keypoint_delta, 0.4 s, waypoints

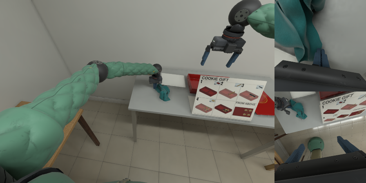R 387 312 490, 0 100 0, 99 0 -15, 110. L 163 753 776, 4 100 1, -100 4 -8, 2. Base. Head 9 46. Camera 1566, 0 72 69, 100 0 0

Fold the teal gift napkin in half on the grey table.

R499500500503499499495500507 L495419497495500499504499500 B500500500 E500500
